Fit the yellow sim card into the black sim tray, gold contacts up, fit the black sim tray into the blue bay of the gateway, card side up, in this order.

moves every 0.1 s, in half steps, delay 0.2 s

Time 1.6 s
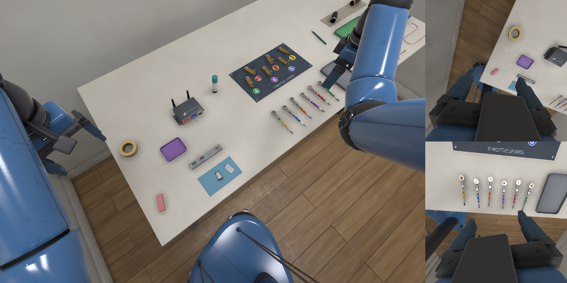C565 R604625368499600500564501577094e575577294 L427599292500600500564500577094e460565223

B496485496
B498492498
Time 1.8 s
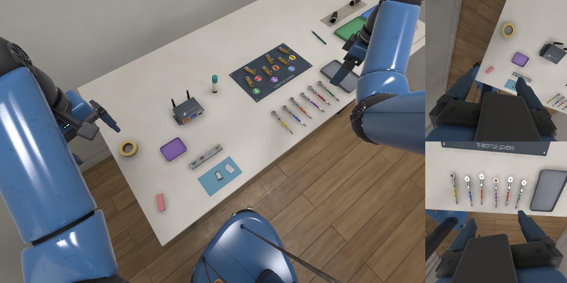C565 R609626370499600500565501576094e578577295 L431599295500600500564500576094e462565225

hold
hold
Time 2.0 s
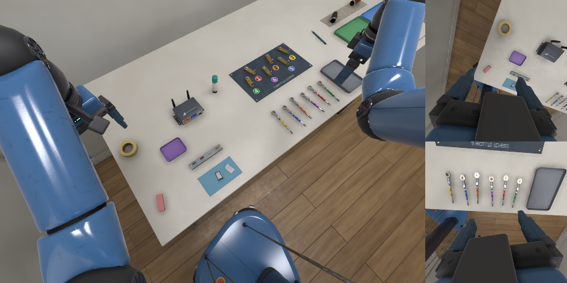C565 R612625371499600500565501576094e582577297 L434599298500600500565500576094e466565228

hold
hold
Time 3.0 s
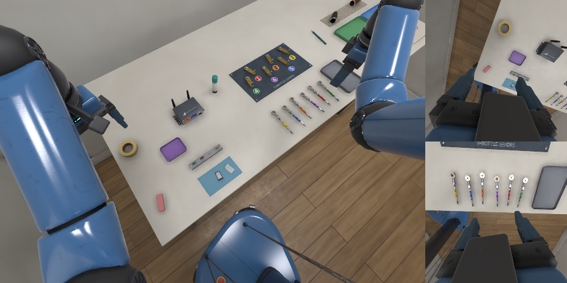C565 R606627366500600500567500574073e579580293 L434599297500600500565500576094e466565228

R421524436500508502500
R419524436500510502500
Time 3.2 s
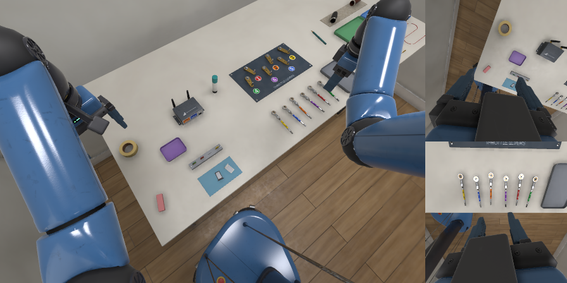C565 R598629360500600500569500572044e575584286 L434599297500600500565500576094e466565228

R417524436500510500500
R417526436498508500500
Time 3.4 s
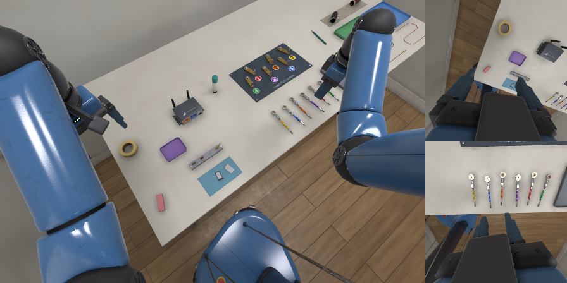C565 R589632353500600500572500570039e571588278 L434599297500600500565500576094e466565228

R419526436498508502500
R419524436500510502500
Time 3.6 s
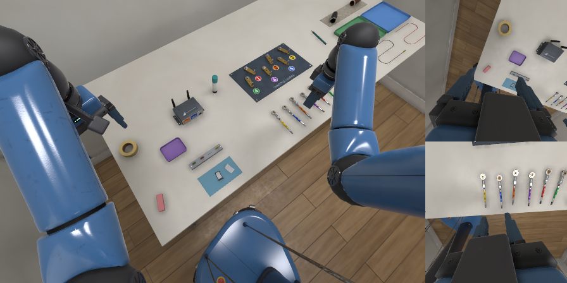C565 R579635345500600500574499567039e567590270 L434599297500600500565500576094e466565228

R419524436500510502500
R421526436500508502500
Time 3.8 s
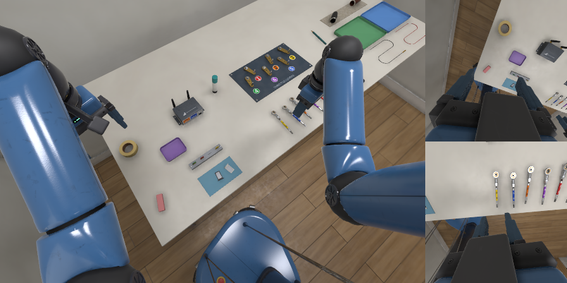C565 R570638338500600500577500564039e565591262 L434599297500600500565500576094e466565228

R419526436500508500500
R419524436500510500500
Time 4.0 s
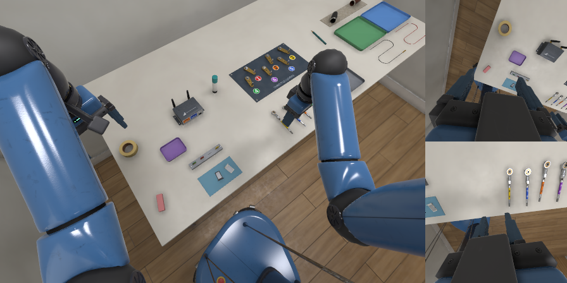C565 R561640331500600500579500561039e564592254 L434599297500600500565500576094e466565228

R419524436500510502500
R419524436500508502500
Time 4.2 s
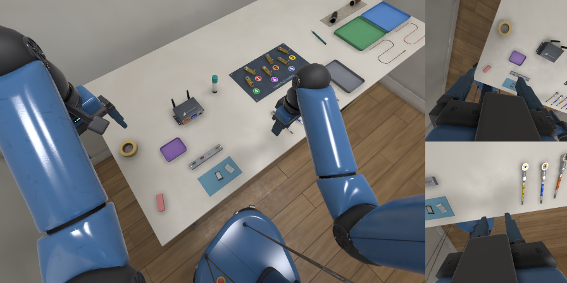C565 R552643324501600500581499559039e564592247 L434599297500600500565500576094e466565228

R418526438500508502500
R416526438500510502500
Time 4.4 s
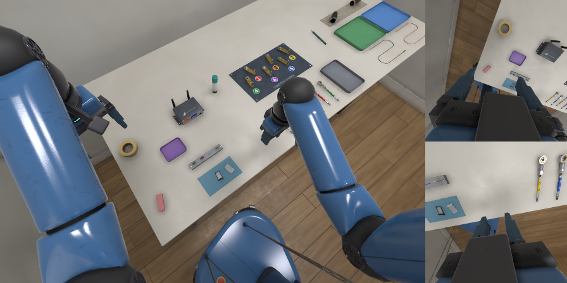C565 R543646316501600500583499556039e566591241 L434599297500600500565500576094e466565228

R417526436500510502500
R416524438500508502500
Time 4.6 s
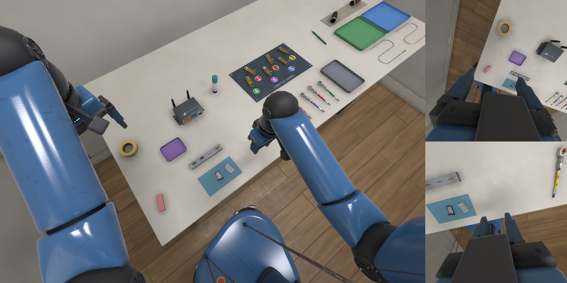C565 R534649309501600500585499553039e570591239 L434599297500600500565500576094e466565228

R416524438498508502500
R418526438498510502500
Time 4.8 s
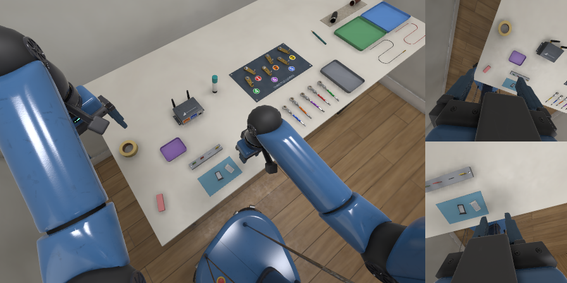C565 R525652302501600501587499550039e573591239 L434599297500600500565500576094e466565228

R424532444500508502500
R437538453500506502500
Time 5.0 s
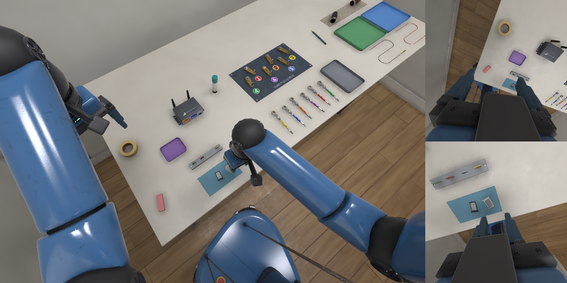C565 R516654295501600500588499547039e574591241 L434599297500600500565500576094e466565228

R460546471
R483548491498502504500
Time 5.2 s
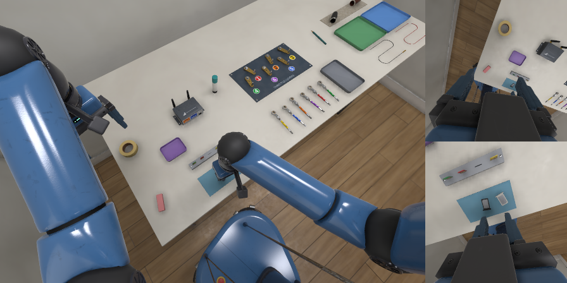C565 R508658289501600501590499544039e574591244 L434599297500600500565500576094e466565228

R494536500
R498520500
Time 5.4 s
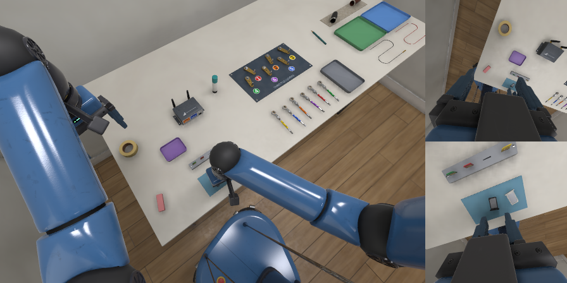C565 R505663287501600500590499543039e573591246 L434599297500600500565500576094e466565228

R498508500500500500500
hold
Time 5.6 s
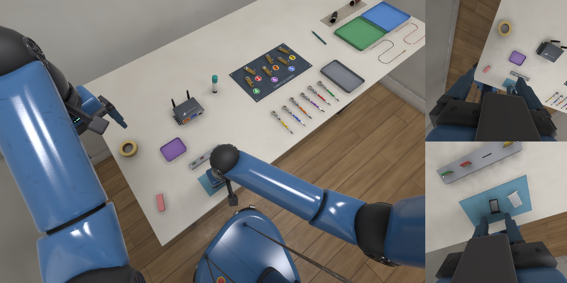C565 R504667287500600500590500543039e572591247 L434599297500600500565500576094e466565228

R500500500
hold
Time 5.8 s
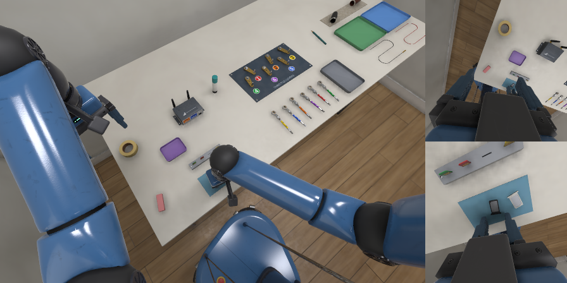C565 R504668287500600500590500543039e571592247 L434599297500600500565500576094e466565228

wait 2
R500506504500500500490
R500510506500498502500
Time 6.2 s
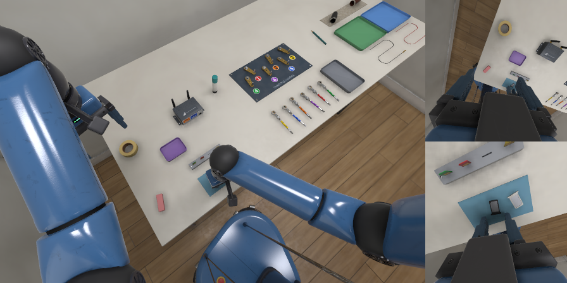C565 R504668287500600500590500543039e571592247 L434599297500600500565500576094e466565228

R500512504
R500510502
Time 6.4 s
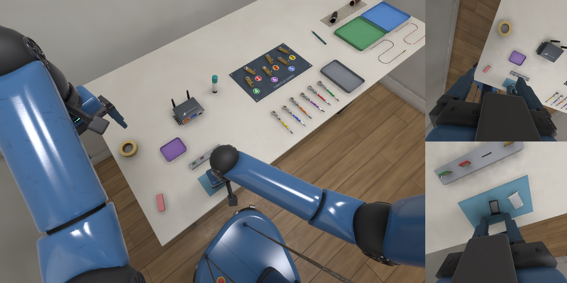C565 R504668287500600500590500543039e571592247 L434599297500600500565500576094e466565228

R500506502
hold
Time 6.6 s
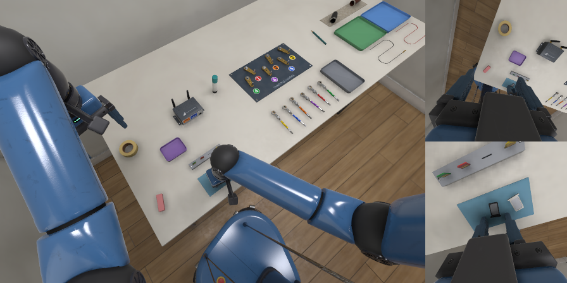C565 R504670287499600500590501543034e571592247 L434599297500600500565500576094e466565228

hold
R500498498500500500492
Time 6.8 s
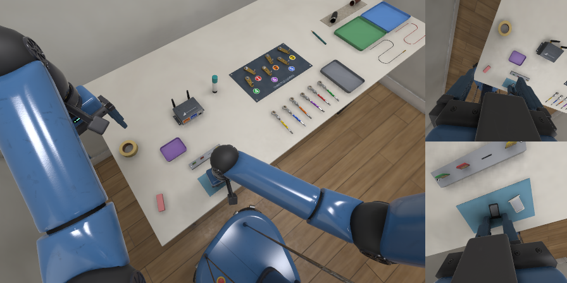C565 R504670288499600500590501543029e571592247 L434599297500600500565500576094e466565228

hold
hold
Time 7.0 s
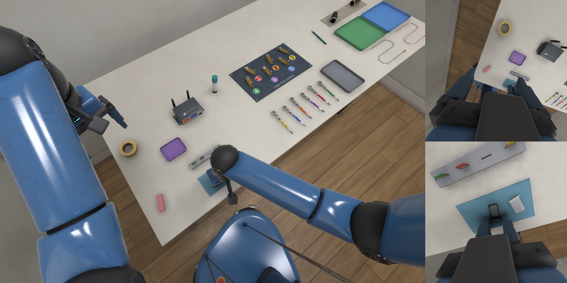C565 R504671288499600500590501543029e571592247 L434599297500600500565500576094e466565228

hold
R502490500500502500500
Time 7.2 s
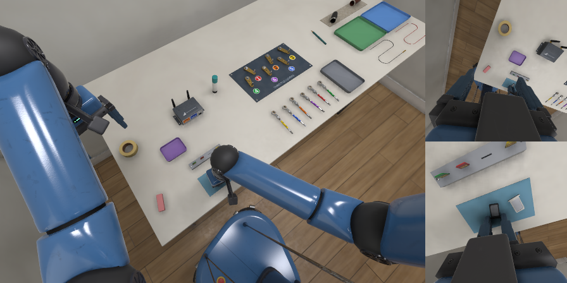C565 R504670288499600500590501543024e571592247 L434599297500600500565500576094e466565228

R504478502500508500500
R508466507500522500500
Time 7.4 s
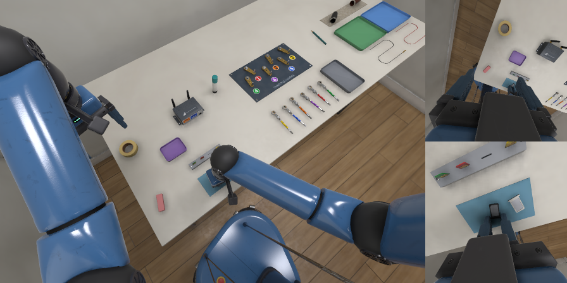C565 R504670288499600500590501543024e571592247 L434599297500600500565500576094e466565228

R513462513500538500500
R518476521500556500500
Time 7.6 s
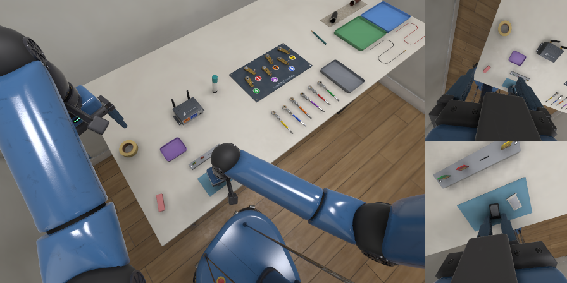C565 R505667288499600500592501539024e571592247 L434599297500600500565500576094e466565228

R524492526500570500500
R526500528500576500500
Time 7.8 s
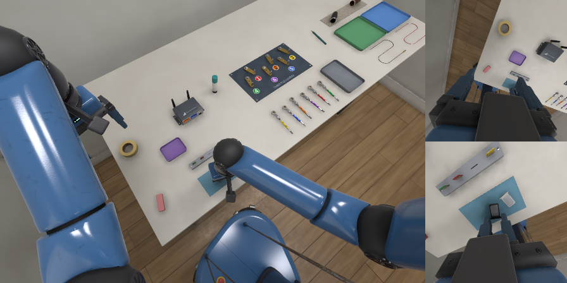C565 R506663290499600500597501522024e572591246 L434599297500600500565500576094e466565228

R526500530500576498500
R526500532500576498500
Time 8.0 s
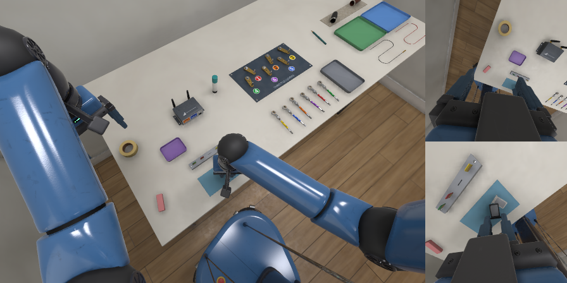C565 R509663293499600500600501494024e572591245 L434599297500600500565500576094e466565228

R526500532500574500500
R526506530500568500500
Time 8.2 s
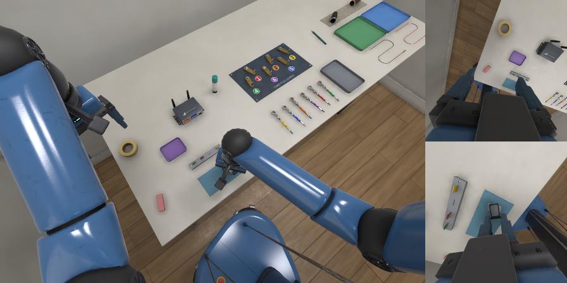C565 R512663296500600500594500465024e572591244 L434599297500600500565500576094e466565228

R522514526500558500500
R513526517502536500500
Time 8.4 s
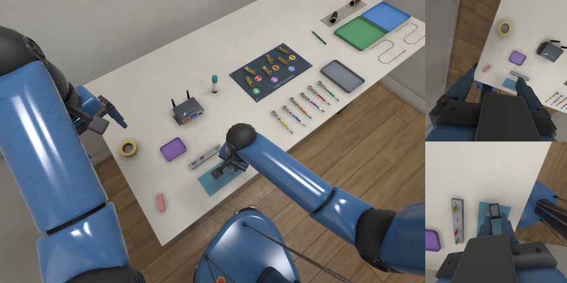C565 R515663300499600500580500440024e571591244 L434599297500600500565500576094e466565228

R505534508502518500500
R502528504
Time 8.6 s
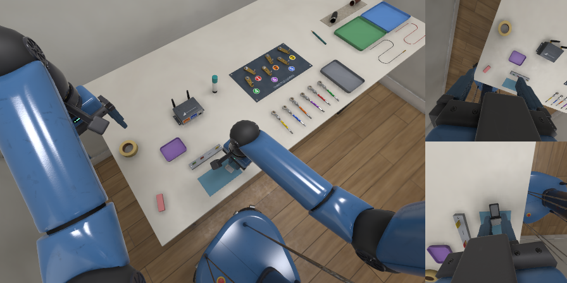C565 R517665302499600500567500426024e570591244 L434599297500600500565500576094e466565228

R500518502500502500511
hold
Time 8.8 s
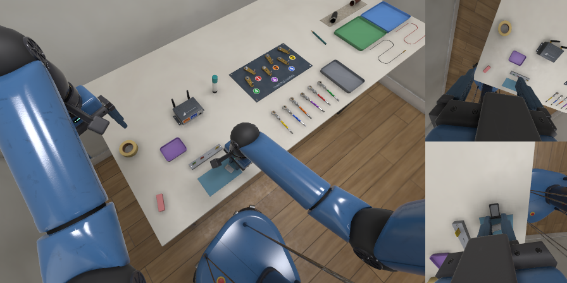C565 R518669303499600500563500422024e570592245 L434599297500600500565500576094e466565228

hold
hold
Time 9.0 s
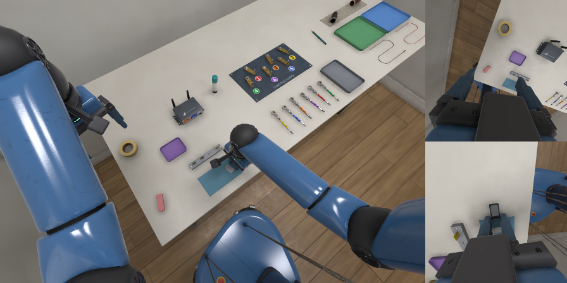C565 R517671303499600500563500422024e569592245 L434599297500600500565500576094e466565228

hold
hold
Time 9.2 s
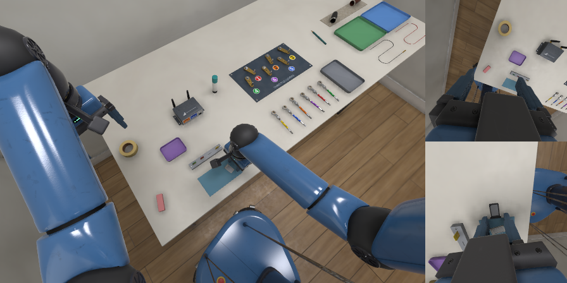C565 R517671303499600500563500422035e569592245 L434599297500600500565500576094e466565228

R500490500502496498500
R498478502502492496500
R494462504504484494500
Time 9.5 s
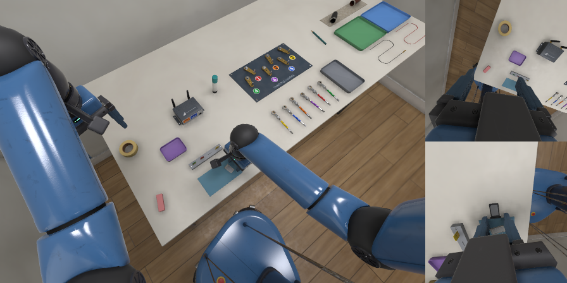C565 R517670303500600501564501423035e569592245 L434599297500600500565500576094e466565228

R490450505509472493500
R485462509515456489500
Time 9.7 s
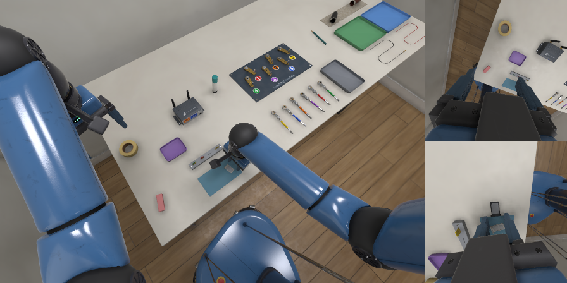C565 R517667304501600502566500425035e569592245 L434599297500600500565500576094e466565228

R479482514521444486500
R477496516525438486500
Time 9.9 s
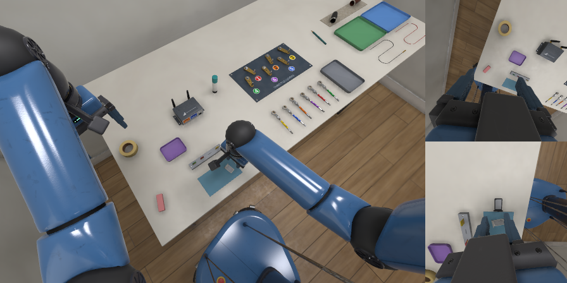C565 R516662304504600506576501435035e570592245 L434599297500600500565500576094e466565228

R477502518527434488500
R479504518529434492500
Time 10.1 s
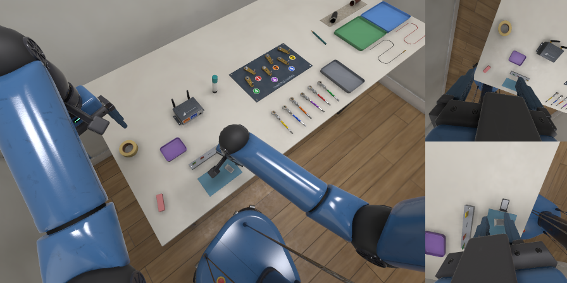C565 R513661306507598517589501454035e570592246 L434599297500600500565500576094e466565228

R479502518528434496500
R478502520528434500500
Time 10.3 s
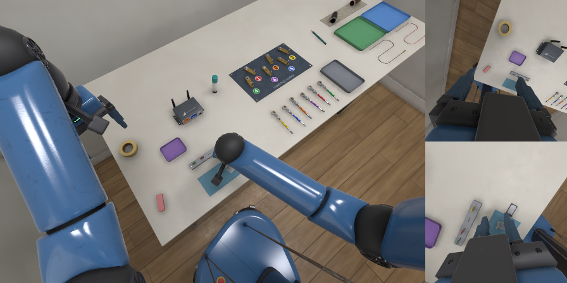C565 R511661308505596528598501478035e571591246 L434599297500600500565500576094e466565228

R478502522530436502500
R481504519526442506500
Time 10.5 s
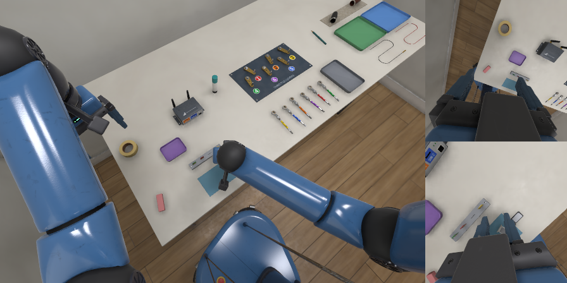C565 R508662310498592539600501504035e574591245 L434599297500600500565500576094e466565228

R481504517521448508500
R485502515517458509500
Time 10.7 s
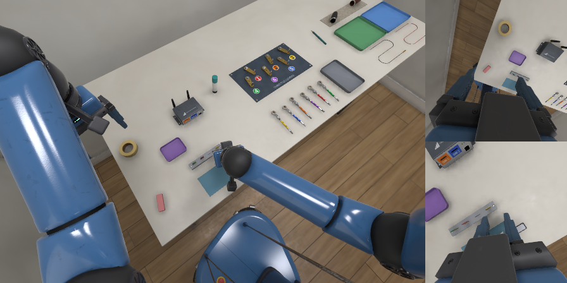C565 R506662313487587547596500528035e577591243 L434599297500600500565500576094e466565228

R489500513513468509500
R491500509510478507500
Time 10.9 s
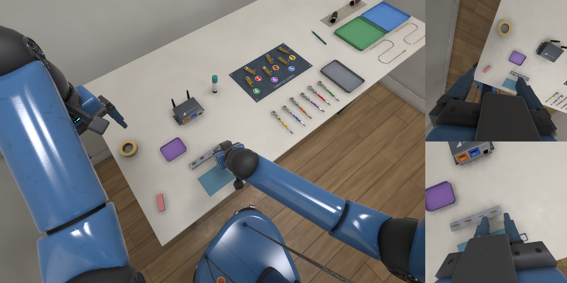C565 R504663315475583550589500545035e579590240 L434599297500600500565500576094e466565228

R496500506506486504500
R498500502
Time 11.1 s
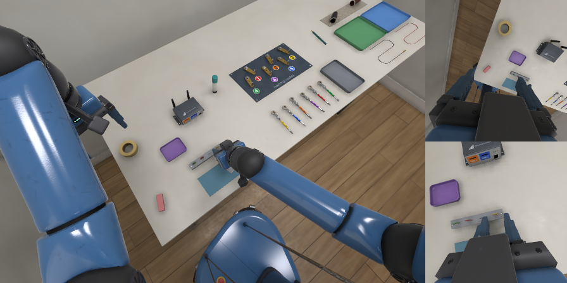C565 R503663316467580550584500555035e580589238 L434599297500600500565500576094e466565228

hold
hold
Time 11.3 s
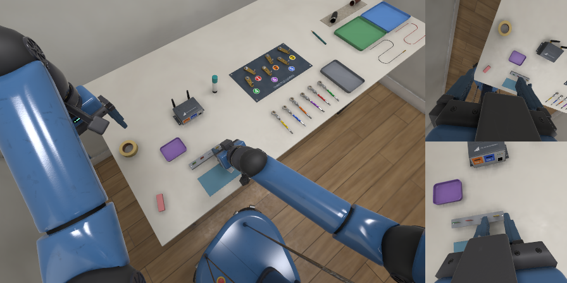C565 R502663317464579550581500558035e580589237 L434599297500600500565500576094e466565228

hold
R500506500500500500488
R500514502
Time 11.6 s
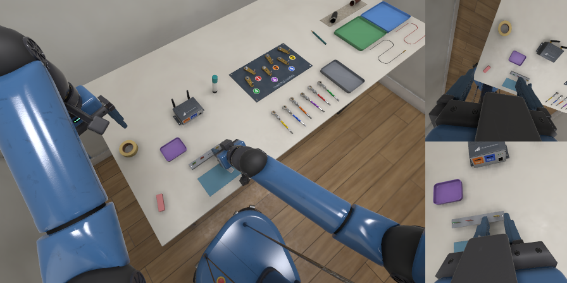C565 R502663316464579550581500558035e580589237 L434599297500600500565500576094e466565228

R500518502
R500518502498500498500
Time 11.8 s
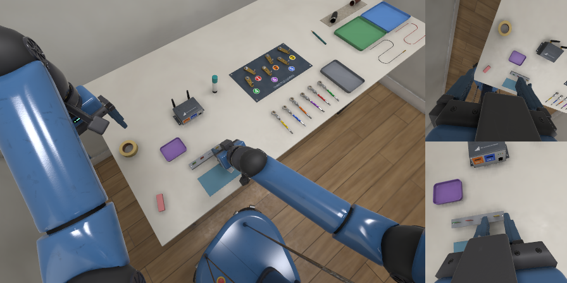C565 R502663316464579550581500558035e580589237 L434599297500600500565500576094e466565228

R500514502
R500510500500500500500
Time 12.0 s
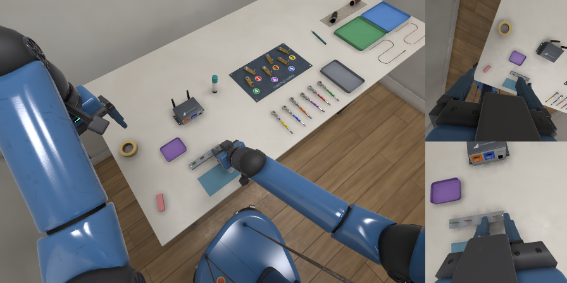C565 R502666317464579550581500558024e578590238 L434599297500600500565500576094e466565228

hold
hold
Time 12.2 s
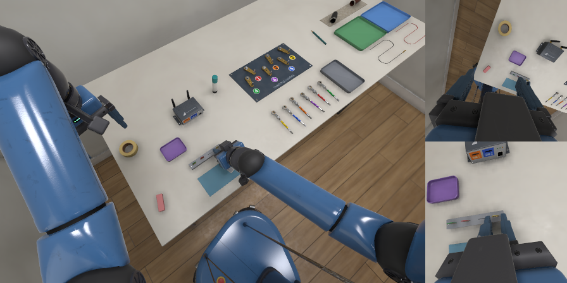C565 R502667317464579549581500558023e578590239 L434599297500600500565500576094e466565228

R500500500
R500500500500500500495
